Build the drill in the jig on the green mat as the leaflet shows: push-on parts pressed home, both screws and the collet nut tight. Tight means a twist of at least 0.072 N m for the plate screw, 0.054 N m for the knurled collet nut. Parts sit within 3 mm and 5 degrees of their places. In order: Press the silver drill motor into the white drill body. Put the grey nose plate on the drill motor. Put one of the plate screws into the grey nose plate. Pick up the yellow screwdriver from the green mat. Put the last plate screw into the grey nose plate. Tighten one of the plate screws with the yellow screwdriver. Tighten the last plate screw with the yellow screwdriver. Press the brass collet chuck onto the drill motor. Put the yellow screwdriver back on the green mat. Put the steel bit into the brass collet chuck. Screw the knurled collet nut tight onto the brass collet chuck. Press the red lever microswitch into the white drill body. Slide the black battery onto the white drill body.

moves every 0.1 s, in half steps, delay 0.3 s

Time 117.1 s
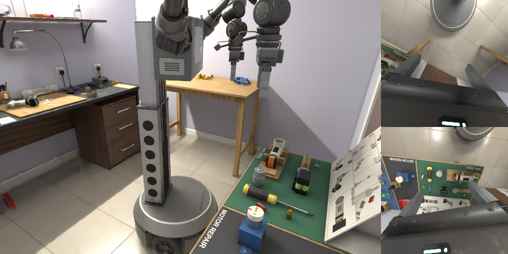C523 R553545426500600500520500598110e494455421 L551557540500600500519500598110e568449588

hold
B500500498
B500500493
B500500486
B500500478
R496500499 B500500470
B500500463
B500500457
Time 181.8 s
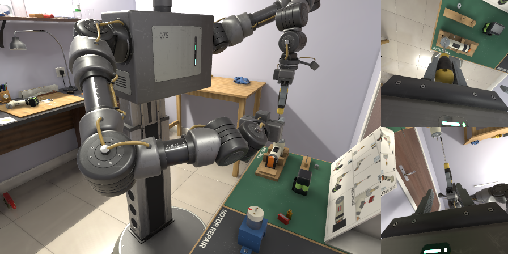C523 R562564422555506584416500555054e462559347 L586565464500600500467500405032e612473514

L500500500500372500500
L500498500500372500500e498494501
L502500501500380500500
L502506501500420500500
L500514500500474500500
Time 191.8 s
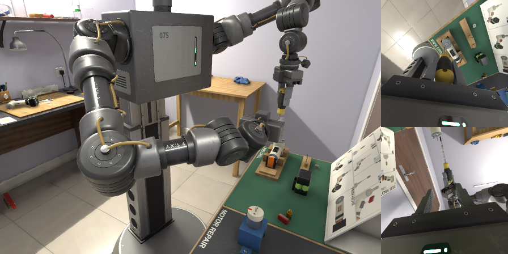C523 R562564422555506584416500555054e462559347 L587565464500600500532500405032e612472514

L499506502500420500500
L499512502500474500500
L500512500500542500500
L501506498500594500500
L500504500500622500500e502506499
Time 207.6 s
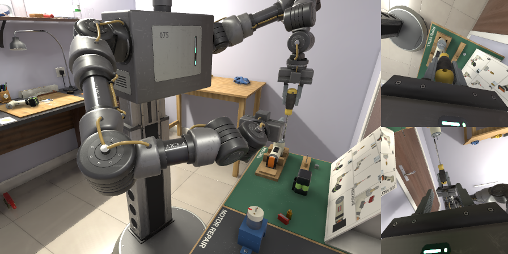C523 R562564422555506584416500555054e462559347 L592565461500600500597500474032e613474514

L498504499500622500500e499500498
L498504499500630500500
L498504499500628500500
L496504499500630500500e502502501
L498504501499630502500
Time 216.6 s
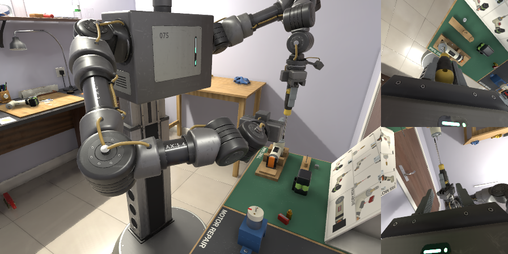C523 R562564422555506584416500555054e462559347 L592565461500600500489500401032e612474514

L501498502499370502500e498500499
L501502502500380500500
L502508501500420500500
L500514500500466500500
hold
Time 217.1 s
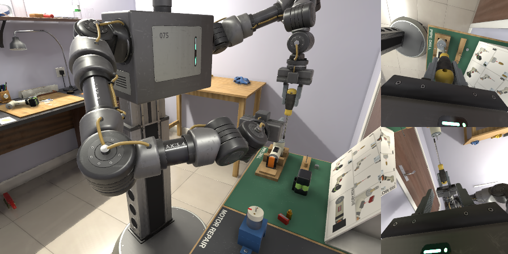C523 R562564422555506584416500555054e462559347 L592565461500600500589500455032e612474514

hold
hold
L500506500500550500500
L498506499500598500500e501500498
L498506499500628500500
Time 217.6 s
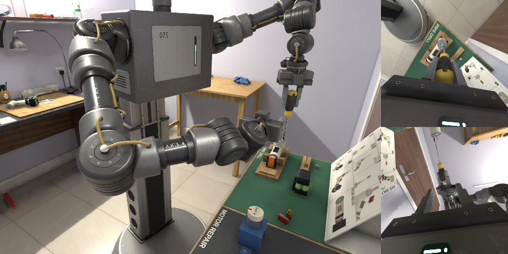C523 R562564422555506584416500555054e462559347 L592567461500600500599500489032e613475514

L498506499500628500500
L498506499500630500500e500502500
L498506499499630502500
L498506501499632502500
L498506501499630502500e501502502
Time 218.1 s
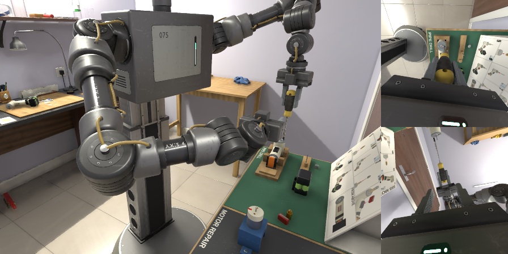C523 R562564422555506584416500555054e462559347 L592567461501600500566500425032e613475513

L498506501499628502500
L498506501499630502500
L498506501499630502500
L498506501499630502500e501502504
L499506504501630502500
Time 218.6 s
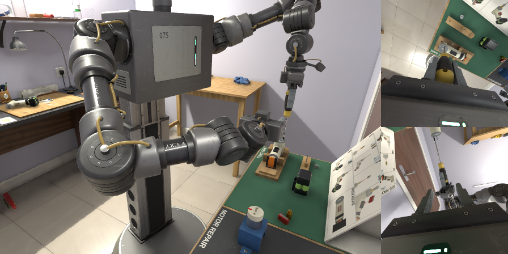C523 R562564422555506584416500555054e462559347 L592567461501600500463501407032e613474513

L499506504501630502500
L499506502501630502500e503506505
L499506502501630502500
L501506502501630502500
L501506502501630502500e501504502
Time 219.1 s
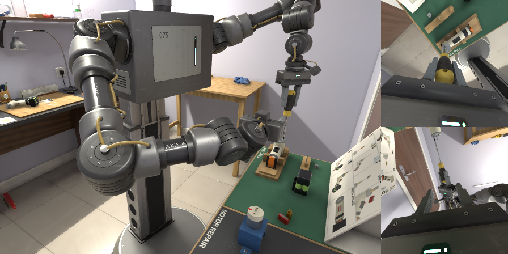C523 R562564422555506584416500555054e462559347 L592567461501600500400501491032e613475513

L501506502501630502500
L501506502502630501500
L502506501502630501500e501502498
L502504501502614501500
L499498502502536501500
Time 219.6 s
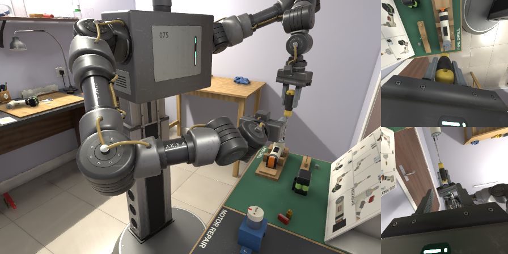C523 R562564422555506584416500555054e462559347 L592567462501600499448501585032e613475514

L499492502502448501500
L498490501501394502500e498492501
L498492501500376500500e498492501
L496498501500372500500e498496499
L496500499500370500500
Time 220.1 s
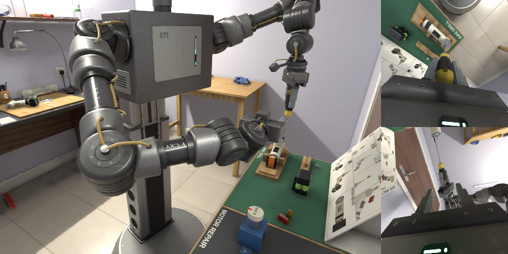C523 R563564422555506584416500555054e462559347 L592566462500600500496500600032e613475515

L498500499500372500500
L498498499500372500500e498496499
L498498499498372499500
L499498498498372499500
L499500498500372500500e499498496
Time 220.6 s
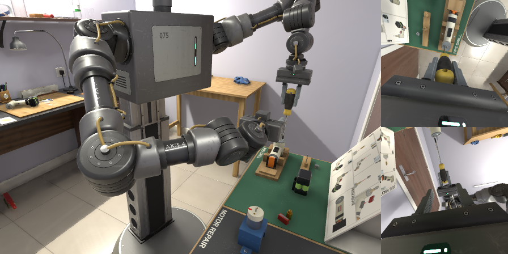C523 R562564422555506584416500555054e462559347 L592566462500600500409500542032e613475514

L501500498500372500500
L501500498500370500500
L499500498500372500500e499498496
L501500498500372500500
L501498498500372500500
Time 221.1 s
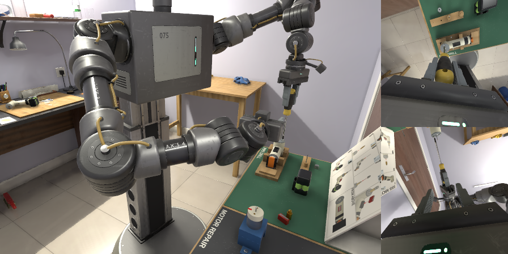C523 R562564422555506584416500555054e462559347 L591566461500600500422500437032e612474514

L501498498500372500500e501500498
L502500501500370500500
L502500501500372500500e501500502
L502500501500372500500
L502498501500372500500e499496502
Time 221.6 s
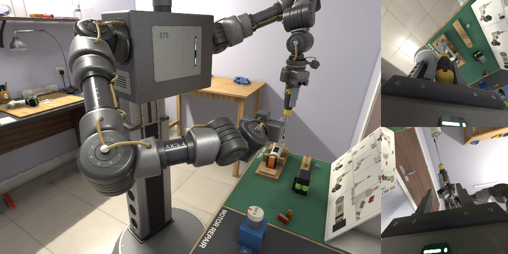C523 R562564422555506584416500555054e462559347 L592566461500600500522500402032e613474513

L502500501500378500500
L500508500498420499500
L500514500500474500500
L499512502500542500500e501504498
L498506499500594500500e499496498
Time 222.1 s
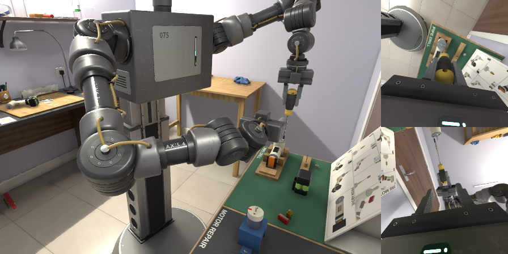C523 R562564422555506584416500555054e462559347 L592566461500600500597500474032e613474514

L498506499500622500500
L498506499500628500500
L498506499499630502500e501504502
L498506499499630502500
L498506499500632500500
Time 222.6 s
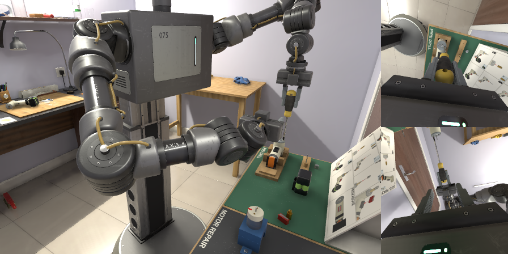C523 R562564422555506584416500555054e462559347 L592567461501600500587499450032e613475513

L498506501500632500500e502504501
L498506501499630502500
L499506502499630502500
L499506502499630502500e501502504
L499506502499632502500
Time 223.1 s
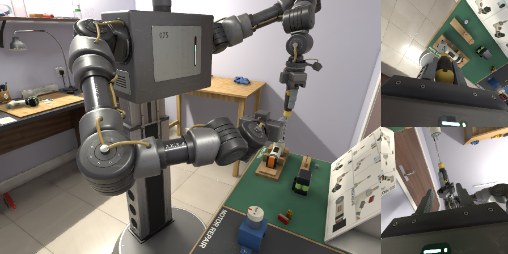C523 R562564422555506584416500555054e462559347 L591567461501600500484501401032e613475513

L499506502499630502500
L499506502501630502500e501506502
L499506502501630502500
L499506502501630502500
L499506502499630502500e501504502
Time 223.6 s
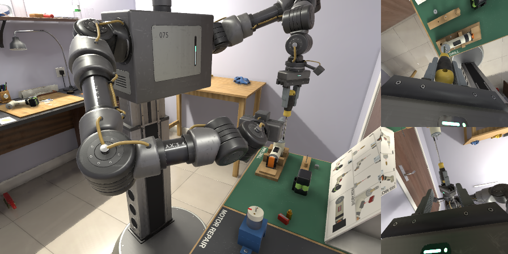C523 R562564422555506584416500555054e462559347 L592567461501600500405501470032e613475513

L501506502501630502500
L501506502501630502500
L502506501502630501500e502504501
L502506501502630501500
L502506501502622501500
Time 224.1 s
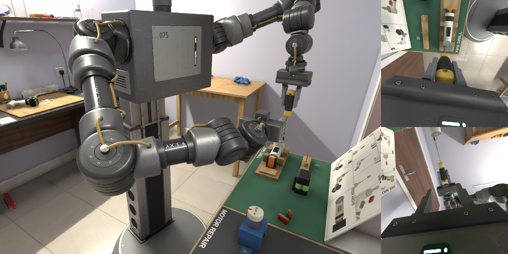C523 R562564422555506584416500555054e462559347 L592567462501600500430501572032e613475514

L500506500502580501500
L499506502502536501500
hold
hold
L501506502
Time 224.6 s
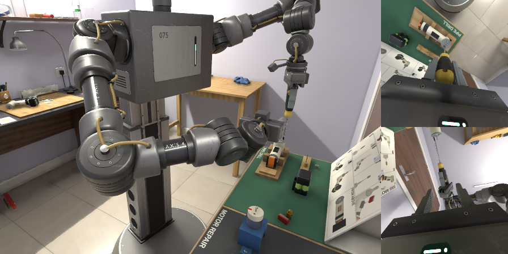C523 R562564422555506584416500555054e462559347 L592567461501600500521500598032e613476514

L501502502499478502500e497494503
L499494502499436502500
L499490502499400502500
L498490501502384501500
L496496501500382500500e499494498
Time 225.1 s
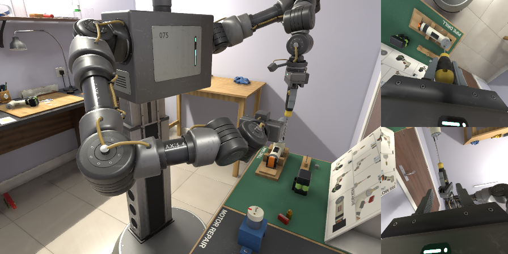C523 R562564422555506584416500555054e462559347 L592567462500600499514501599032e613475514

L496500501500380500500
L498500499500380500500
L499500498500380500500e499498498
L498498499500382500500
L498498499500382500500
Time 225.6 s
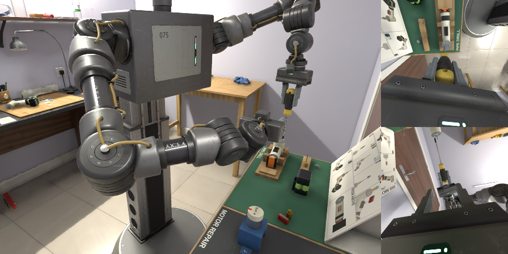C523 R562564422555506584416500555054e462559347 L592566462500600500425500566032e613474515

L499498498498382499500e499498498
L499500498500380500500
L499500498500380500500
L499500498500382500500e499498496
L501500498500380500500
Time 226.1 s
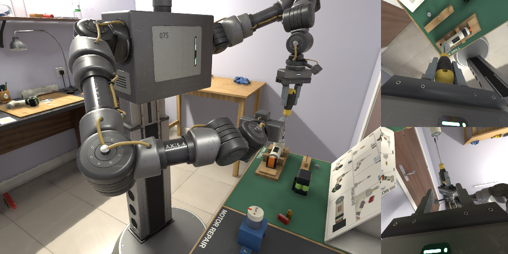C523 R562564422555506584416500555054e462559347 L591566461500600500405500469032e613474514

L501498498500382500500
L501502498500406500500
L500512500500450500500e501504496
L499514502500508500500e501502496
L498508501500564500500e502502501
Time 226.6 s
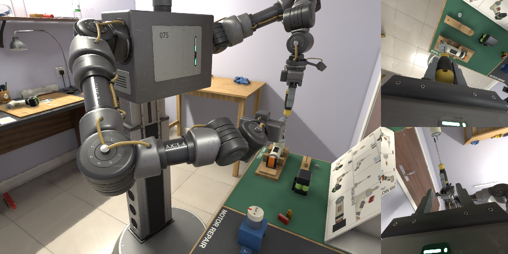C523 R562564422555506584416500555054e462559347 L591566461500600500476500403032e613474514

L498506501500600500500e503504503
L499506502500614500500
L499506502499618502500
L501506502499620502500e501504504
L501506502499618502500
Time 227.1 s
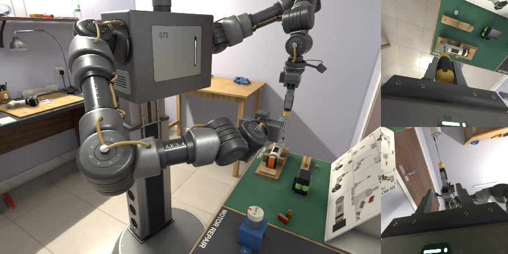C523 R562564422555506584416500555054e462559347 L591567461501600500446501416032e613475513

L499506502499618502500
L499506502500618500500e500504500
L501506502502618501500
L502506501501618502500
L502506501501618502500e501504502
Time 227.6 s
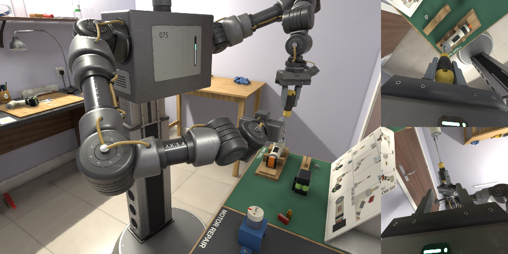C523 R562564422555506584416500555054e462559347 L591567462501600500400501491032e613475514

L501506502502620501500
L501506502500620500500
L502506501502596501500
L501506502502554501500
hold
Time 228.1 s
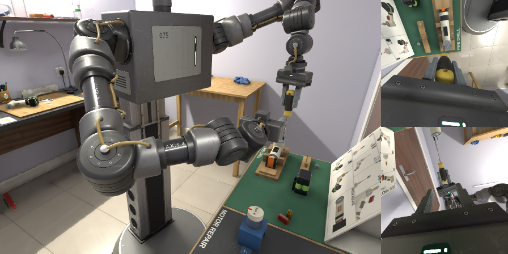C523 R562564422555506584416500555054e462559347 L592567462501600500446501584032e613475514

hold
L499506502
L499506502501502502500
L499504502501488502500
L499498502501474502500e498492501
L498476501502472501500
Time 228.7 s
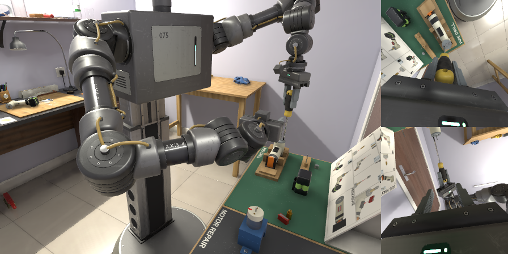C523 R562564422555506584416500555054e462559347 L592567461501600499475501597032e613476515

L497456497502474501500
L488460486500450500500
L480478475500414500500
L476494470500392500500e493486462
L476498468500386500500e493486462
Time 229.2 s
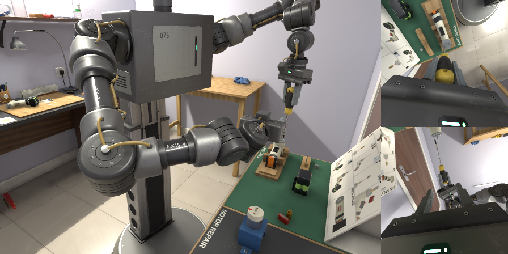C523 R563564422555506584416500555054e462559347 L592563461500600500458500591032e612472515

L476498468498386499500e493490462
L474496467498384499500e493492460
L474496469499384502500e493492462
L474496469499384502500e491494462
L476498468500384500500e491494462
